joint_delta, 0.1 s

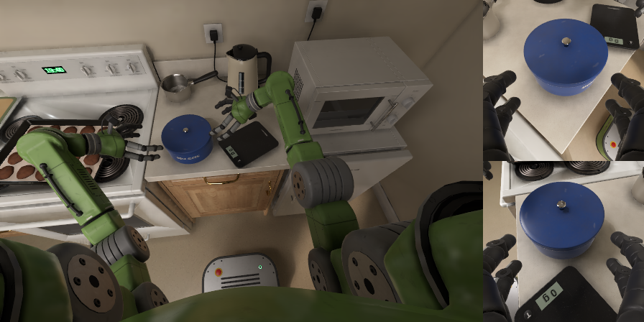R joints -4 2 92 1 79 -98 44, 596 25 159, 15 75 -64, 98 -20 0, 112, tips 18 -64 146, 18 64 147, -18 64 147, -18 -64 147. L joints 34 -15 67 66 99 -131 72, 534 273 158, 48 -59 -65, -78 -63 0, 112, tips 18 64 147, 18 -64 147, -18 -64 147, -18 64 147. Torso joints 772. Camera 101 -6 693, 51 -5 -86, -10 -99 0

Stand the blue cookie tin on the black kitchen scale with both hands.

R500499496506501498501499t500500500i500500500m500500500r500500500 L499501504492501499497501t500500500i500500500m500500500r500500500 T499
